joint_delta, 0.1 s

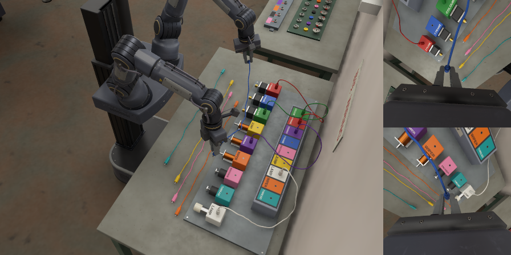R joints 1 26 -5 81 -27 62 -50, 549 -342 224, 19 -14 -97, 78 -59 23, 13. L joints -38 25 -30 95 -17 58 -42, 492 178 223, 17 9 -98, -85 -49 -20, 13. Torso joints 519. Base. Camera 762 -991 1262, -26 54 -80, 90 43 0

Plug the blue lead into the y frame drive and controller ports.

R495521518457553487546487 L545473509489551467480487 B500500500
